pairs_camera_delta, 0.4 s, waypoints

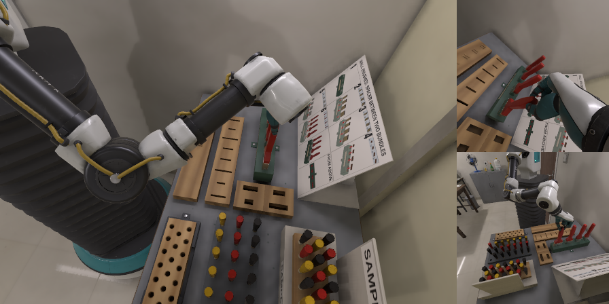R 125 -67 673, 9 58 81, 16 -81 56, 3, tips 15 34 124, 16 61 125, 7 45 63, -10 43 56, -22 42 51. Base. Camera 704, 3 -58 -81

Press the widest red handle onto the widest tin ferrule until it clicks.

position x=-2 y=+12 z=+13 rotation rx=-0.1 ry=+0.0 rz=+0.0 grip=-3 thumb thumb_x=+6 thumb_y=+39 thumb_z=-22 index index_x=+9 index_y=-40 index_z=-25 middle middle_x=+0 middle_y=+0 middle_z=+0 ring ring_x=+0 ring_y=+0 ring_z=+0 little little_x=+0 little_y=+0 little_z=+0 | base forward=+0 left=+0 turn_left=+0.0
